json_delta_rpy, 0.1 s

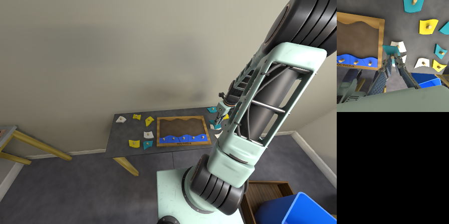R 383 -240 110, 0 0 -100, 34 -94 0, 11. Base. Camera -5 128 741, 62 -6 -78, -10 -99 0

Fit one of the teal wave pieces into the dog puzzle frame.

{"arm": {"position": {"x": -1.6, "y": 10.9, "z": -0.7}, "rotation": {"roll": 0.2, "pitch": 0.0, "yaw": 11.4}, "grip": 0.04}}
